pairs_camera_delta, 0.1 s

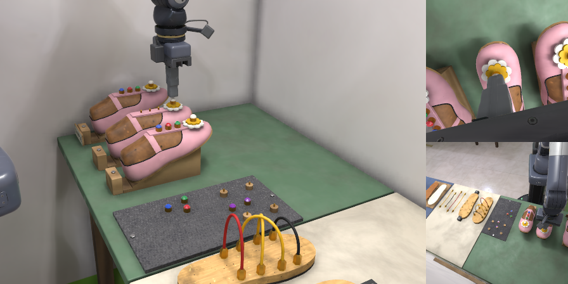R -94 -119 1033, -1 89 45, 48 40 -78, 0. Camera 508, 2 -90 -44

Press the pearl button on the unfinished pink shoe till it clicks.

position x=+0 y=+3 z=+2
